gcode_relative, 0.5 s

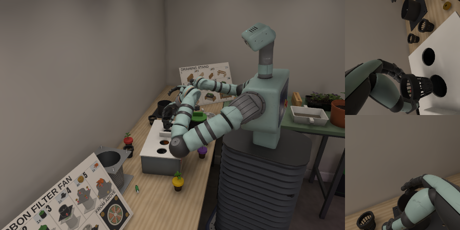R 617 -150 163, 33 79 -52, 92 -38 1, 71, tips 13 -3 104, 18 81 105, 3 82 105. L 460 186 193, 28 46 -84, -85 52 0, 48, tips 14 -9 105, 20 -70 105, 5 -70 105. Base. Camera -149 1176 829, 44 -76 -47, -87 -50 -1

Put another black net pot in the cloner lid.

T1 G91 G1 X39.9 Y76.8 Z-54.2 A-4.7 B2.3 C3.8 S71.4
T2 G91 G1 X-4.2 Y1.5 Z-9.2 A0.1 B-0.2 C0.9 S33.2
